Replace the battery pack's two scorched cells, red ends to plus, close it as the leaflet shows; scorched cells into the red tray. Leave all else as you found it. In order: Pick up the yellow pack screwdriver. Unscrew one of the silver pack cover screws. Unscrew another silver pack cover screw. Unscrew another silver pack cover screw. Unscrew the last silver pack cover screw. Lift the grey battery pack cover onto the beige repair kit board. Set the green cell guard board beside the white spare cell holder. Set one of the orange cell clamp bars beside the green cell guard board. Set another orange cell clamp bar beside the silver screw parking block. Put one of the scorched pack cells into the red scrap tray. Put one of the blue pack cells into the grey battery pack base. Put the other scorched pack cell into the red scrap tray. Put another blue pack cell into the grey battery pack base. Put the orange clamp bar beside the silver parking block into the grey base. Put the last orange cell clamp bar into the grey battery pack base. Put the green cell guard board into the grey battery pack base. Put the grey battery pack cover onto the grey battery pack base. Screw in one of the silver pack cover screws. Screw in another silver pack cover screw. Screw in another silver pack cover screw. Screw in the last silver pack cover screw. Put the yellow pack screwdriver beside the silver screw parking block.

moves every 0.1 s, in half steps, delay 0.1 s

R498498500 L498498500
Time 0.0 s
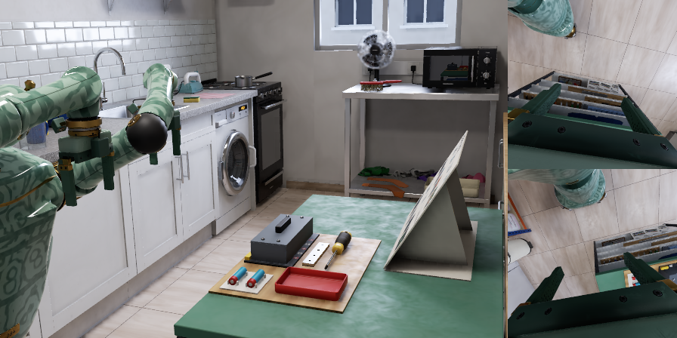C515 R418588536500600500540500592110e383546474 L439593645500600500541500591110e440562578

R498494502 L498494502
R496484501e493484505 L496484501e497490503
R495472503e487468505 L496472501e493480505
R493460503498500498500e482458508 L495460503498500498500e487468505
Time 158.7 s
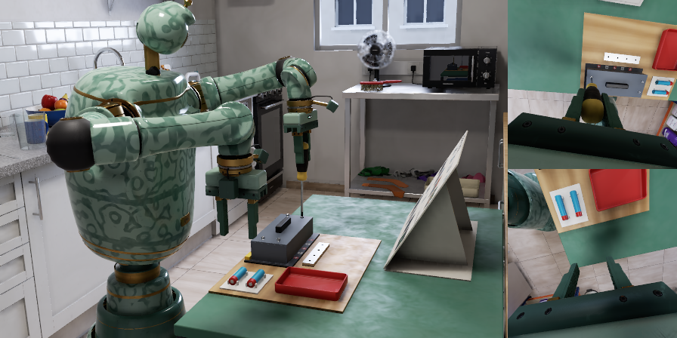C515 R492605519500600500592500461050e426550489 L533593621505600497457499410029e529539697

L499502506502390502500
L499502506501392504500
L497502503502392502500
L497502503502392502500
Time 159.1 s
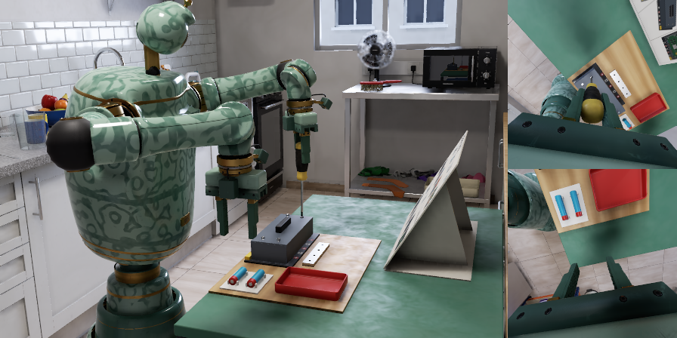C515 R492605519500600500592500461050e426550489 L533593622505600501538499407029e530542695

L497502503502392502500
L497502503502392502500
L497502503502390500500
L498502502502392500500
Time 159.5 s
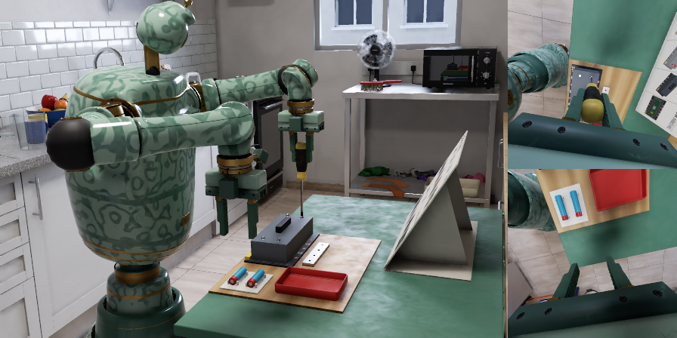C515 R492605519500600500592500461050e426550489 L532593623502600504593499465029e530545693

L498502502502392500500
L498502502502404500500
L500502502502446498500
L502502502502484498500
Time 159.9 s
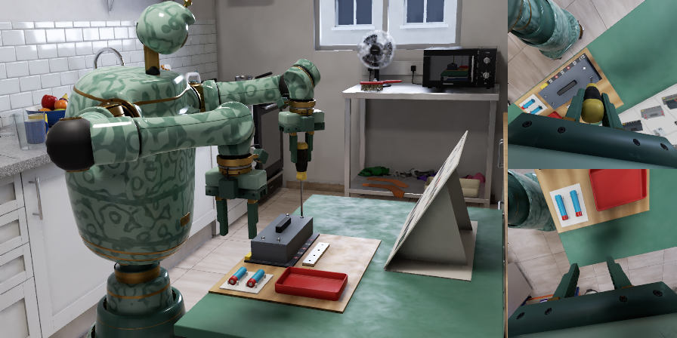C515 R492605519500600500592500461050e426550489 L531593623498600505593500536029e531550692

L502502502
hold
L502500502
L502494502
L502490502502514498500
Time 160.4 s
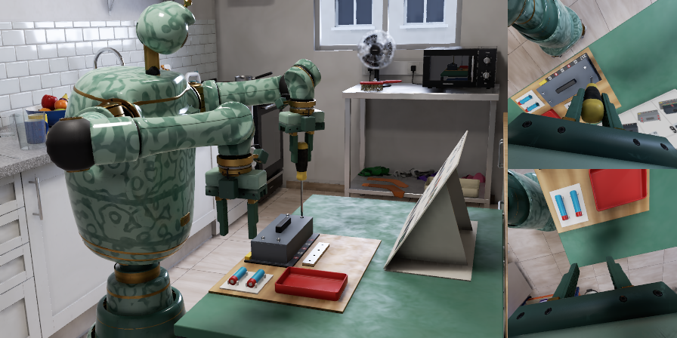C515 R492605519500600500592500461050e426550489 L531593623498600504592500538029e531551692

L502492502501558496500
L500496500501598496500
L502496498498614498500
L502498498498616500500
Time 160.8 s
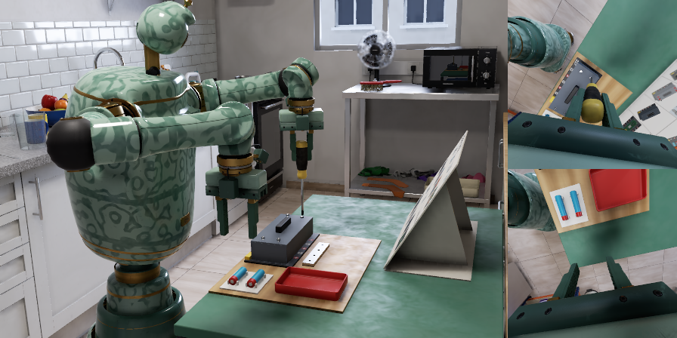C515 R492605519500600500592500461050e426550489 L532592623502600506599499487029e531547692

L502498498498616500500
L502498498498616498500
L500498498498616498500
L498498498500616498500
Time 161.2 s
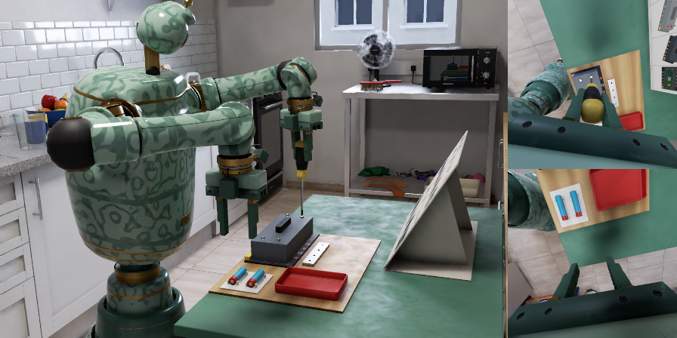C515 R492605519500600500592500461050e426550489 L533592622505600502553499415029e530542694

L499498496498614498500
L499498496498616498500
L498498498498616498500
L498498498498616500500
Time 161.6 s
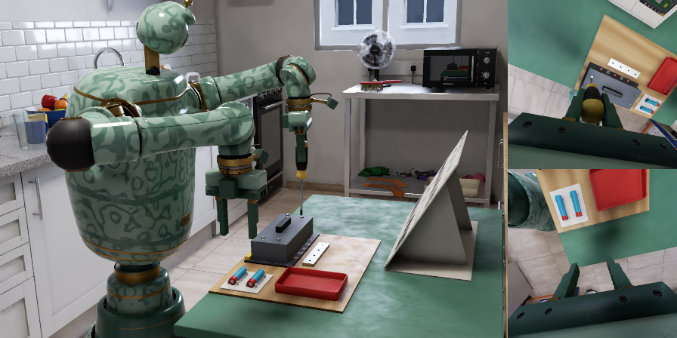C515 R492605519500600500592500461050e426550489 L533592622505600498467500405029e529539696

L498498498498616500500
L497498497498616498500
L496498499498614498500
L494498499498616498500
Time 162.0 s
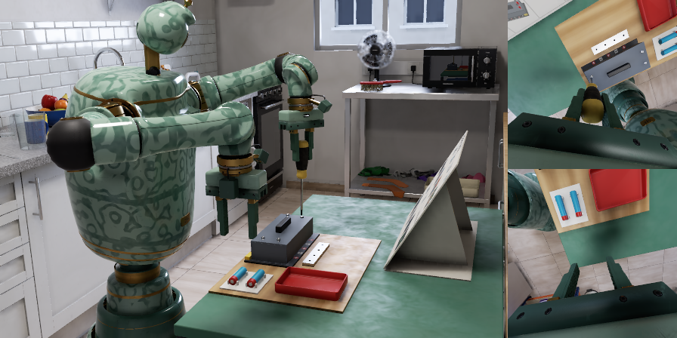C515 R492605519500600500592500461050e426550489 L532592621502600495406500465029e528537697

L496498499498616498500
L496498501498616498500
L495498503500616498500
L495498503500616498500
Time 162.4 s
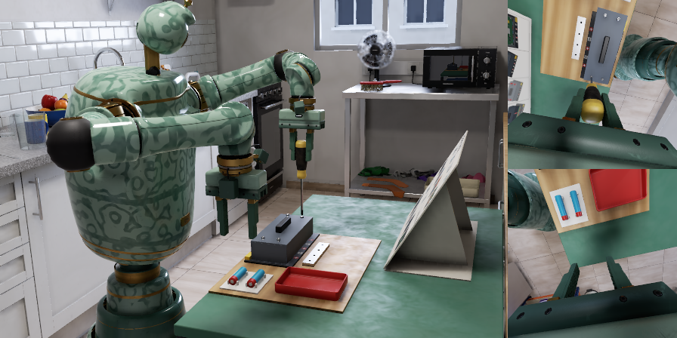C515 R492605519500600500592500461050e426550489 L531592621497600496414500551029e527535697

L498498502498616498500
L498498502498616498500
L497498503500616498500
L499498504500616498500
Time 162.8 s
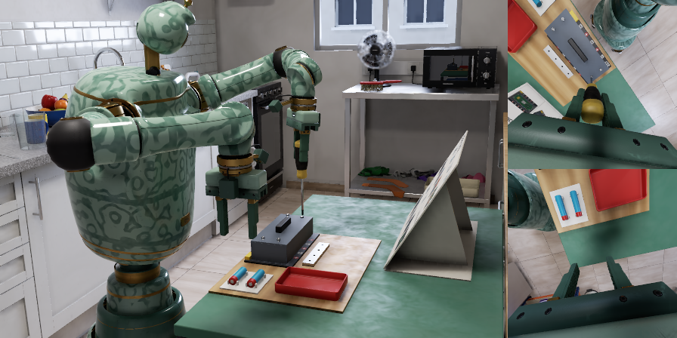C515 R492605519500600500592500461050e426550489 L531592622495600500485499599029e527532695

L499500504500616498500
L499500504500602498500
L500498502500558500500
hold
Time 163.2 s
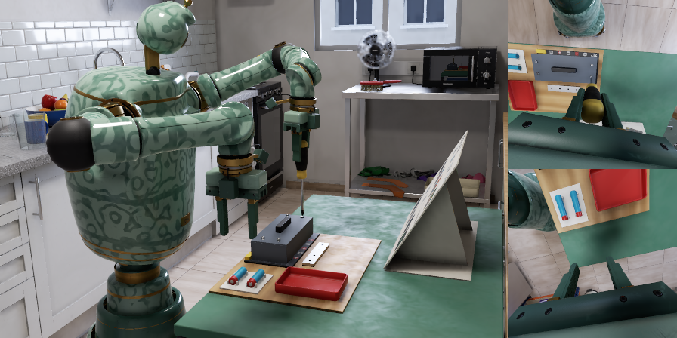C515 R492605519500600500592500461050e426550489 L531592622497600504559499581029e526529693

L500498502500502500500
hold
L498500502
L498504502
L500508502500486500500
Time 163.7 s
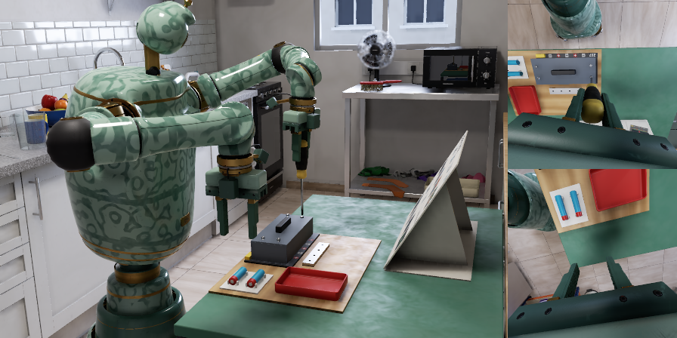C515 R492605519500600500592500461050e426550489 L531592623496600505561499579029e526529693

L500508500500446500500
L498504500502408500500
L500502498502394500500
L500502498502392502500
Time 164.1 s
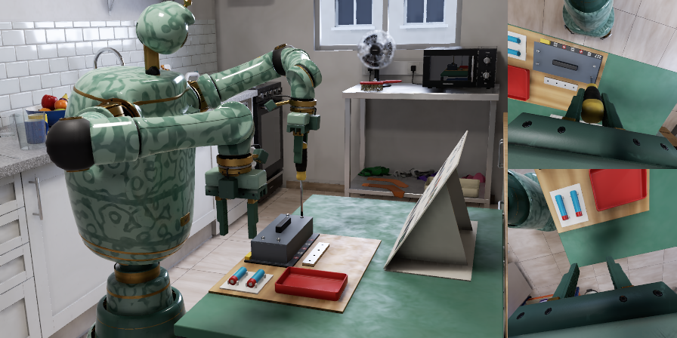C515 R492605519500600500592500461050e426550489 L531593622495600502528499596029e527531694

L502502500502390502500
L500504500504390501500
L500502500504392501500
L502502500503392503500
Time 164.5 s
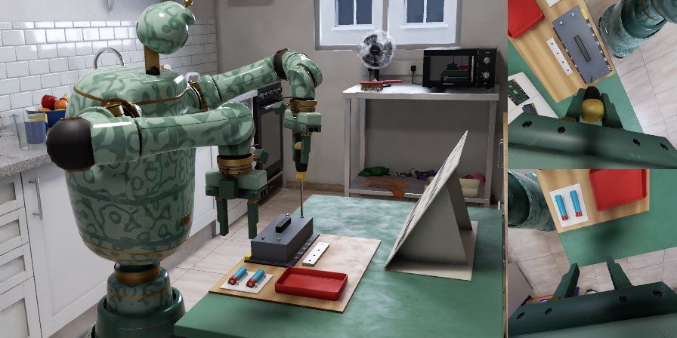C515 R492605519500600500592500461050e426550489 L531593621495600497448500586029e527534696

L504502501503392503500
L502502502503392503500
L502504502503392503500
L502504502503392503500
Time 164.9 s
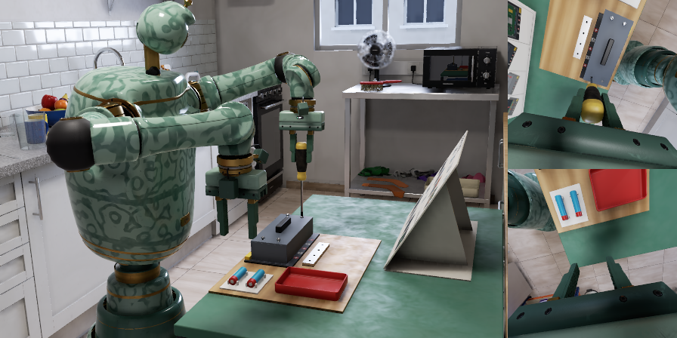C515 R492605519500600500592500461050e426550489 L532593621499600494402500521029e528537698

L501502504503392505500
L501504504503390505500
L501504504503390505500
L499502506503392503500
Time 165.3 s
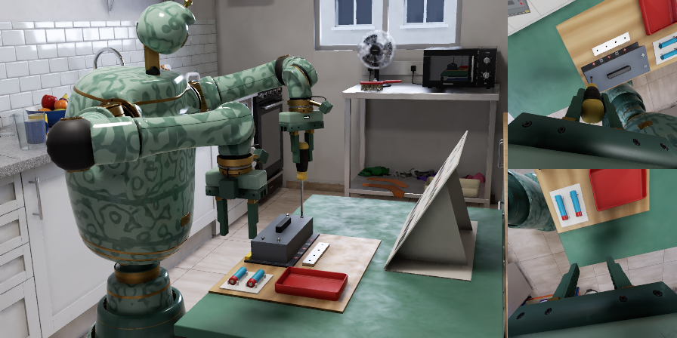C515 R492605519500600500592500461050e426550489 L533593621503600494418499442029e528539698

L499502506503392503500
L499504506503392505500
L499504506503392505500
L497502505502392502500
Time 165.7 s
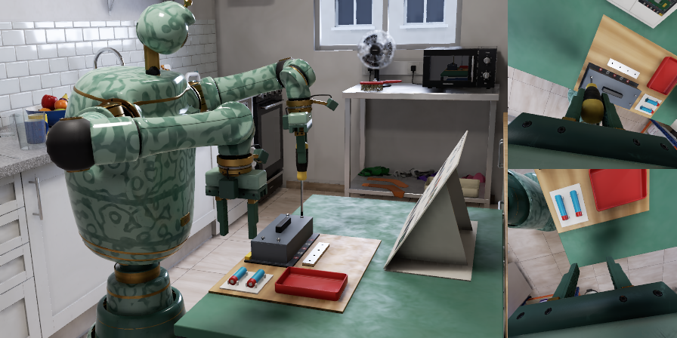C515 R492605519500600500592500461050e426550489 L533593622506600498487498401029e529541697

L497502505502392502500
L497502503502392502500
L497504503502392502500
L497504503502392502500
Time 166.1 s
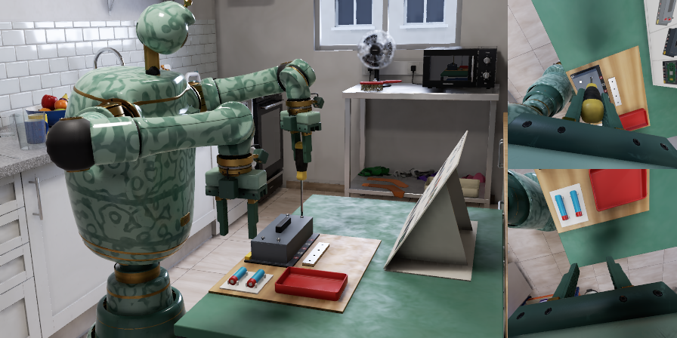C515 R492605519500600500592500461050e426550489 L532593623506600502564498423029e530544695

L497502503502392502500
L498502502502390502500
L498502502502392500500
L498502502502406500500
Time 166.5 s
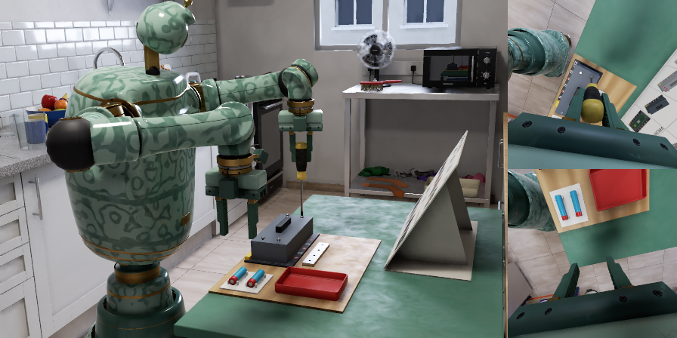C515 R492605519500600500592500461050e426550489 L532593623501600505600499495029e531548693

L500502502502446500500
L502502502502482498500
hold
hold
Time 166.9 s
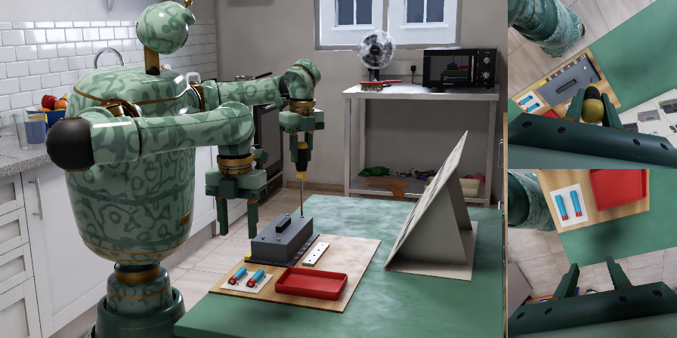C515 R492605519500600500592500461050e426550489 L531593623498600504592500538029e531551693

L502498502
L502494502502508498500
L502492502501550496500
L502494502501594496500
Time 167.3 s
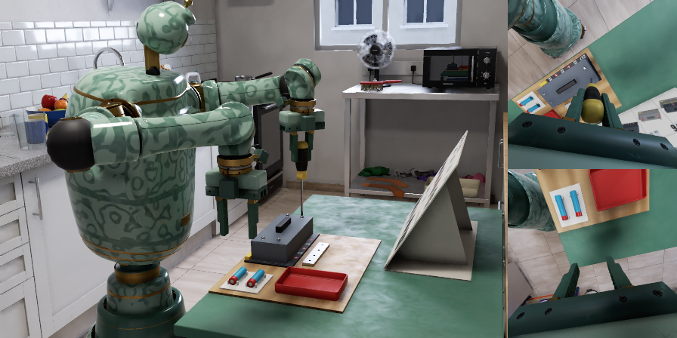C515 R492605519500600500592500461050e426550489 L532592623499600505595500532029e531551693

L502498500501614496500
L502498498498616498500
L502498498498616498500
L502498498498616498500
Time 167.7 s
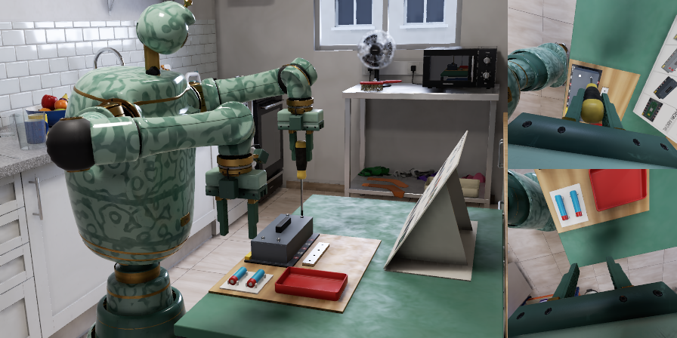C515 R492605519500600500592500461050e426550489 L532592623504600504586499449029e530545693

L501498496498616498500
L501498496498616498500
L501498496498616498500
L498498498500616498500
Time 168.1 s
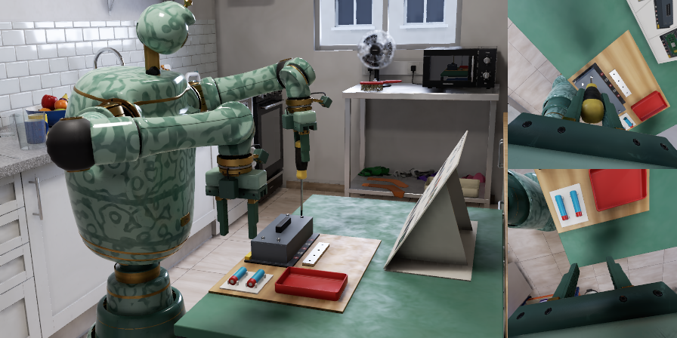C515 R492605519500600500592500461050e426550489 L533592622506600500515499401029e529541695

L498498498499616496500
L497498495498616498500
L497498497498616498500
L497498497498616498500
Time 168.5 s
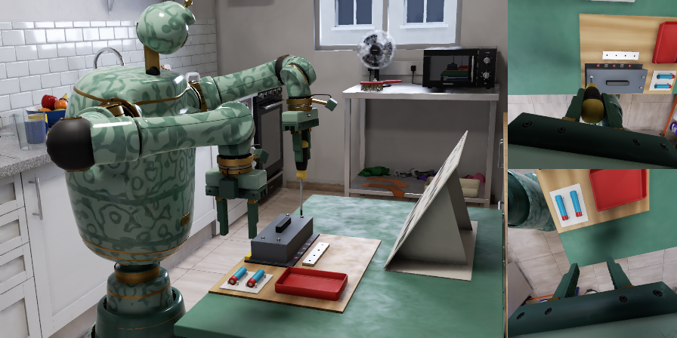C515 R492605519500600500592500461050e426550489 L532592621504600495432499426029e528538697

L496498499498616498500
L494498499498616498500
L496498499498616498500
L496498501498616498500
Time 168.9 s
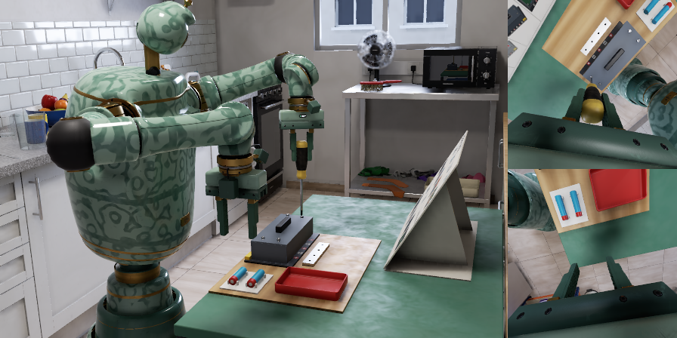C515 R492605519500600500592500461050e426550489 L532592621499600494400500506029e528536698

L496498501500618498500
L496498501501618496500
L495498503499616496500
L497498505498608498500
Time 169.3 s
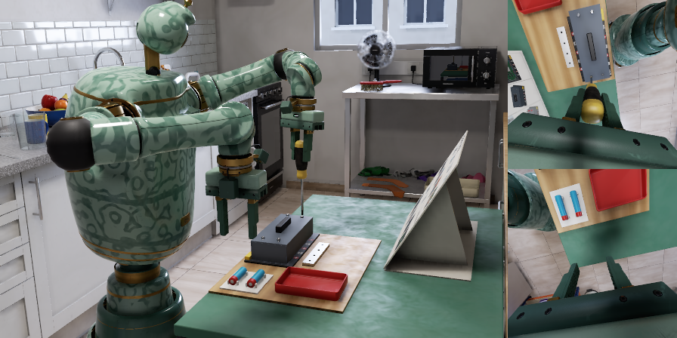C515 R492605519500600500592500461050e426550489 L531592621496600497442500582029e527534696

L497498503500568500500
L498498500500524500500
hold
hold
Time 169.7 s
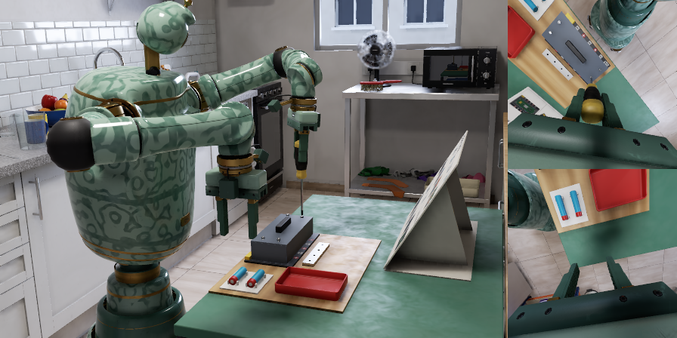C515 R492605519500600500592500461050e426550489 L531592622494600499480500598029e527532695

L500500502
L500504500
L500508500500492500500
L500504498502452500500
L500502498502408500500
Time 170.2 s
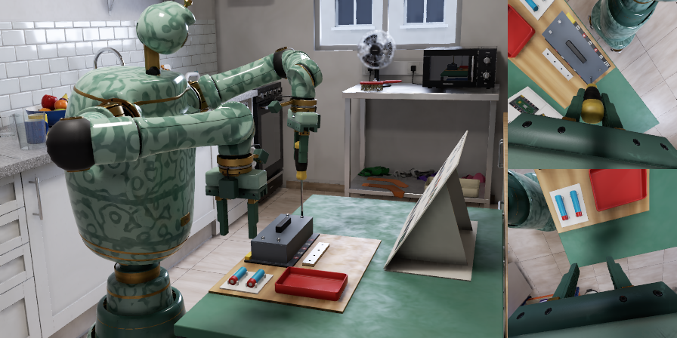C515 R492605519500600500592500461050e426550489 L531593622494600499477500597029e527533695

L502500498502388502500
L504500501502384502500
L503500503502382502500
L503502503502382502500
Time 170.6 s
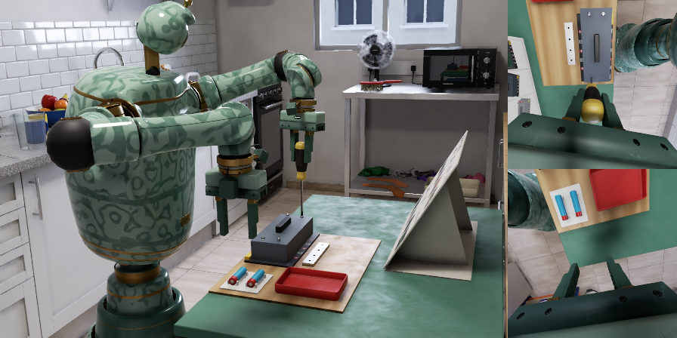C515 R492605519500600500592500461050e426550489 L531593621496600495415500553029e528535697

L502502502503384503500
L501502504503384503500
L501502504503384503500
L499502504503384505500
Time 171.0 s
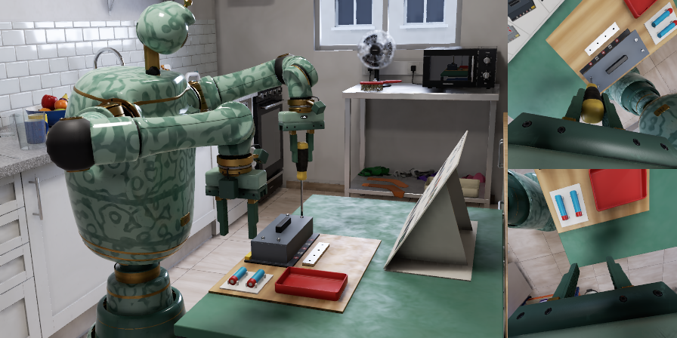C515 R492605519500600500592500461050e426550489 L532593621502600493405500467029e528538698

L499502504503382505500
L497502503503382505500
L497502505503384505500
L497502505501384504500
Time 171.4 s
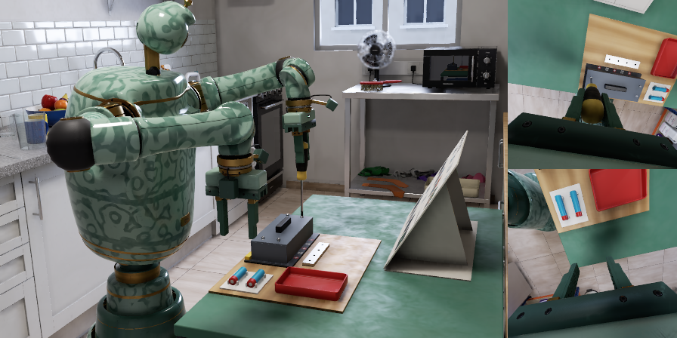C515 R492605519500600500592500461050e426550489 L533593622507600497467499406029e529540697

L497502503501384504500
L497502503501384504500
L495502503501382504500
L496502501499382504500
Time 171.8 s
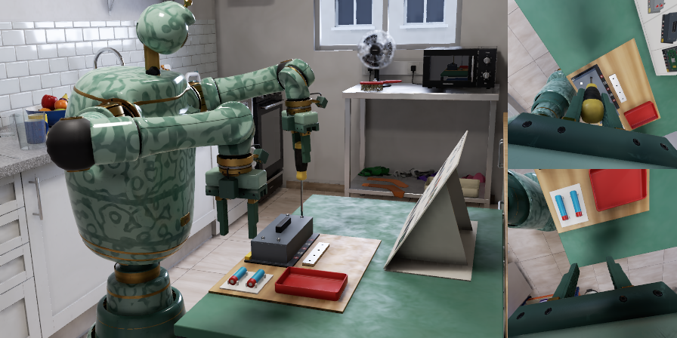C515 R492605519500600500592500461050e426550489 L532593622507600502552499414029e530542694

L496502501500384502500
L498502502500384502500
L498502502500384502500
L498502502500392502500
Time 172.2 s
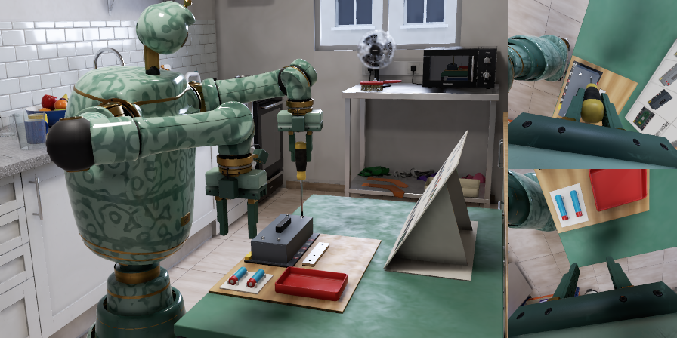C515 R492605519500600500592500461050e426550489 L532593623502600506599499487029e531547692

L500498502500432500500
L500492502500476500500
L502490502500514498500
L502492500501564496500
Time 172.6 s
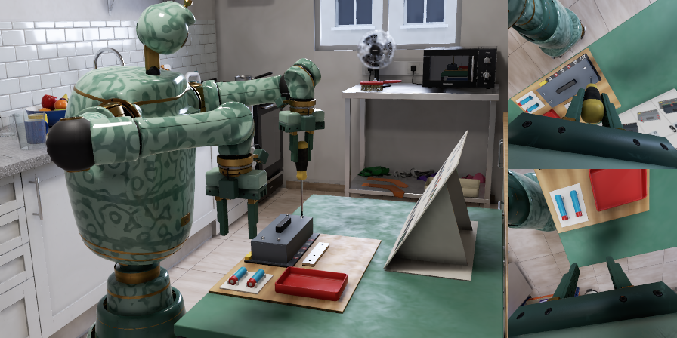C515 R492605519500600500592500461050e426550489 L531592623498600505592500538029e531550692

L500496500500602498500
L502498498498616498500
L502498498498616498500
L502498498500614498500
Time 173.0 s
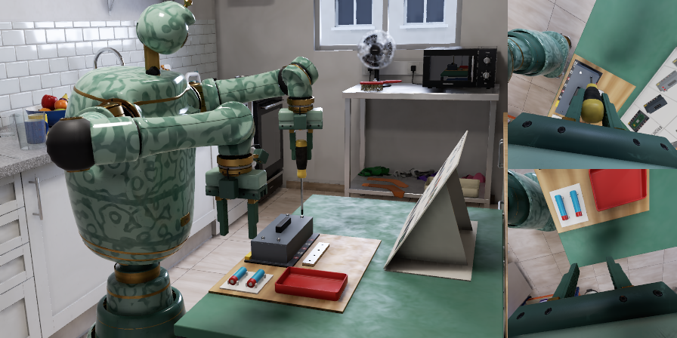C515 R492605519500600500592500461050e426550489 L532592623503600505596499473029e531545693

L502498498500616498500
L500498498498616498500
L500498498498616498500
L499498496498616498500
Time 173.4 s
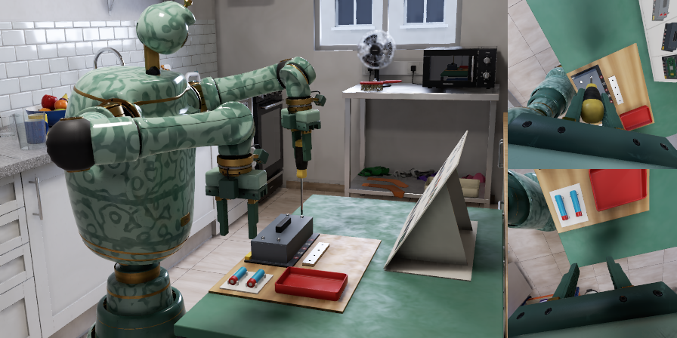C515 R492605519500600500592500461050e426550489 L533592622506600502540499408029e529541695

L499496496498616498500
L498498498500616498500
L497498497500616498500
L497498497498616500500
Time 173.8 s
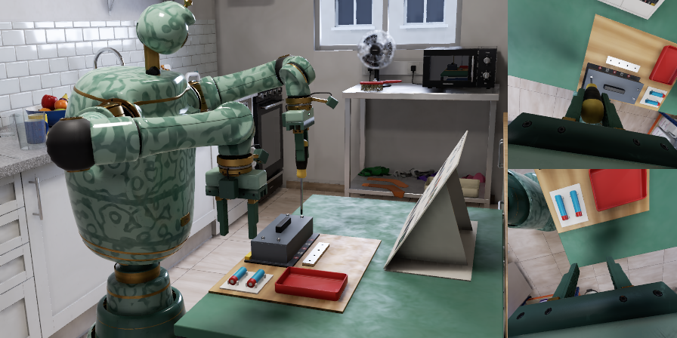C515 R492605519500600500592500461050e426550489 L533592622506600497454500411029e528538697

L497498497498616500500
L497498497498616498500
L494498499498616498500
L494498501498618498500
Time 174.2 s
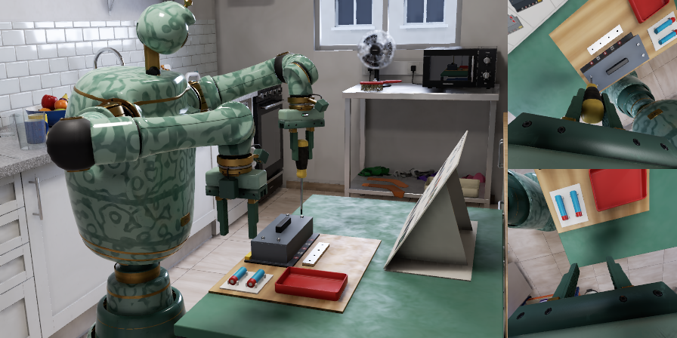C515 R492605519500600500592500461050e426550489 L532592621501600494402500479029e528536697

L496498501498616498500
L496498501498616498500
L495498503498616498500
L497498503500616498500
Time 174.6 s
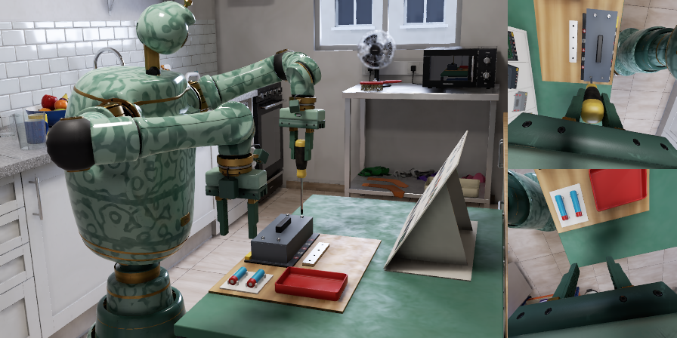C515 R492605519500600500592500461050e426550489 L531591621496600496423500563029e527534697

L497500503500598498500
L498500502500554498500
hold
hold
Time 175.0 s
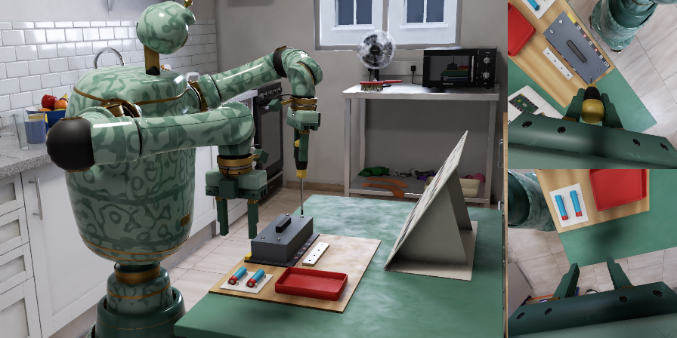C515 R492605519500600500592500461050e426550489 L531592622494600500479499598029e527532695

hold
L500502500
L498506500
L498508500500482500500
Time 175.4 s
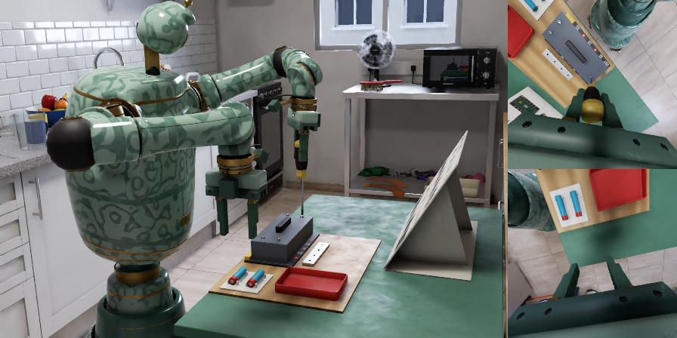C515 R492605519500600500592500461050e426550489 L531592622494600500480499598029e527532694

L500504498500438500500
L502500498500400502500
L504500501500386502500
L504500501502384502500
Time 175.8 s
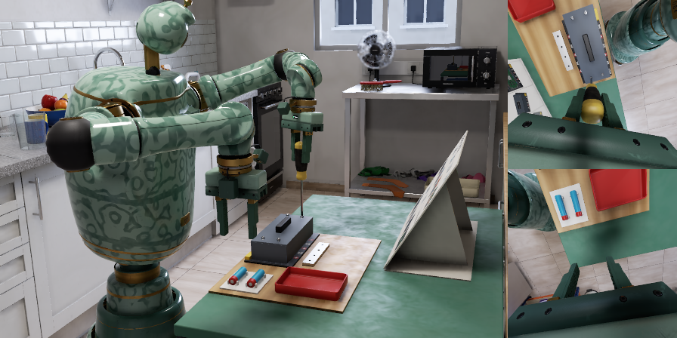C515 R492605519500600500592500461050e426550489 L531593621495600496432500574029e527534696

L504500501502382502500
L502500502503382503500
L502500502503384503500
L499500504503384503500
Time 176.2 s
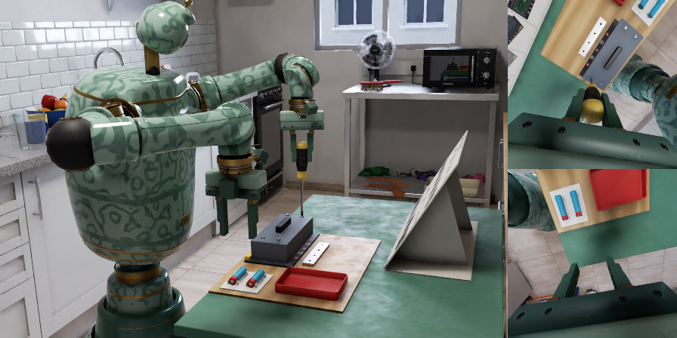C515 R492605519500600500592500461050e426550489 L532593621500600493400500493029e528537698

L499500504503382503500
L499500504503384505500
L499500504501384504500
L497500503501384504500
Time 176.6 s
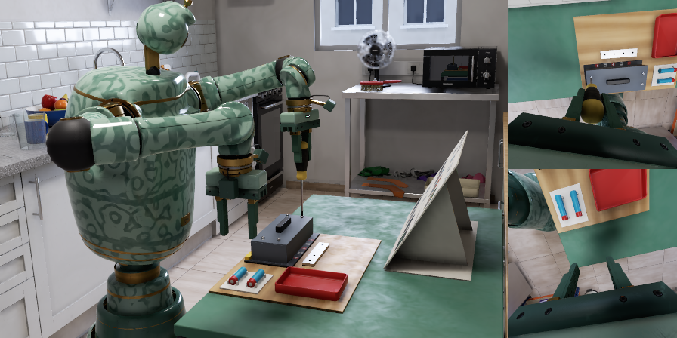C515 R492605519500600500592500461050e426550489 L533593621506600495442500418029e528539697

L497500503501384504500
L497502503501384506500
L497502503499384506500
L495502503499384504500
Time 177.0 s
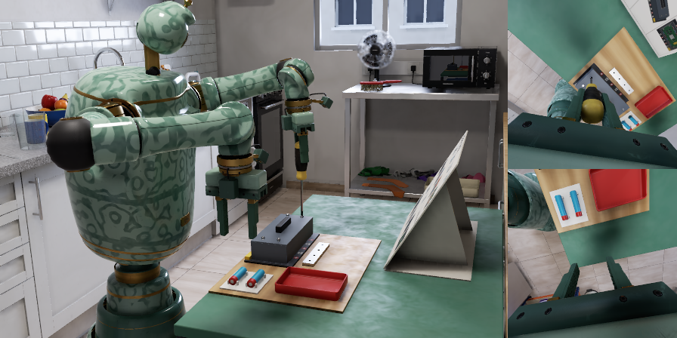C515 R492605519500600500592500461050e426550489 L533593622508600501527499404029e529541695

L496502501499382504500
L498502502499382504500
L498502502499384504500
L498502502498384502500
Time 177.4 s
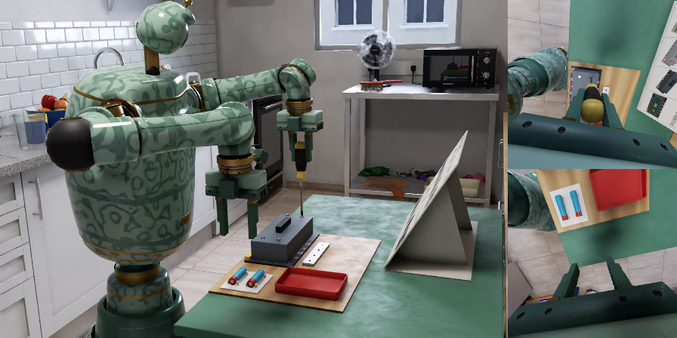C515 R492605519500600500592500461050e426550489 L532593623504600506592499461029e530544692

L496502501500384502500
L498500502500402502500
L500496502500448500500
L502490502
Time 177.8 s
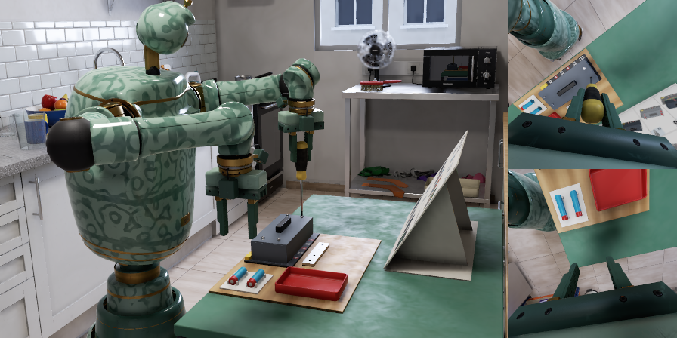C515 R492605519500600500592500461050e426550489 L531593623499600506594499535029e531550692

L502490502500528498500
L502494500498578498500
L502496498498608498500
L502498498500616498500
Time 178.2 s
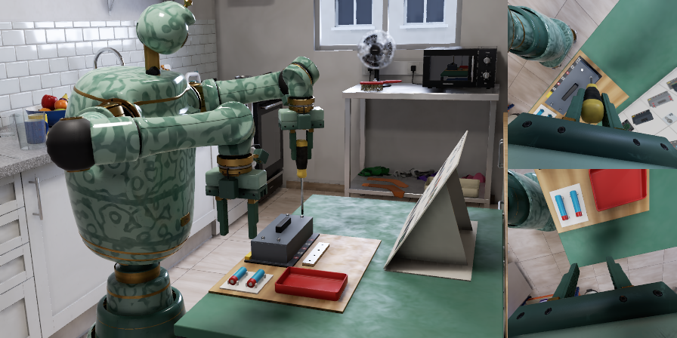C515 R492605519500600500592500461050e426550489 L532591623501600506600499500029e531547692

L502498500500616498500
L502498498498616498500
L503498497498616498500
L501498496498616498500
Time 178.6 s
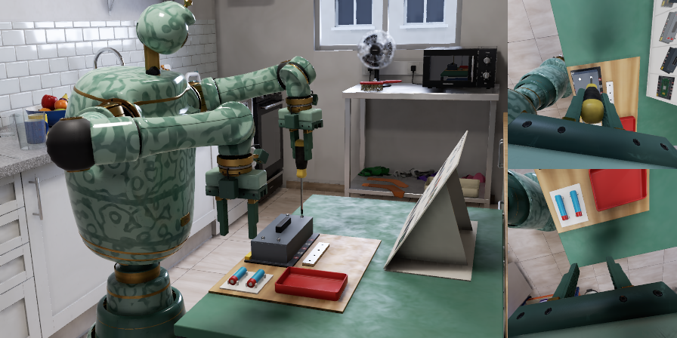C515 R492605519500600500592500461050e426550489 L533591622506600503563499422029e530542694

L499496496498616498500
L498498498500616498500
L498498498500616498500
L499498496498616498500
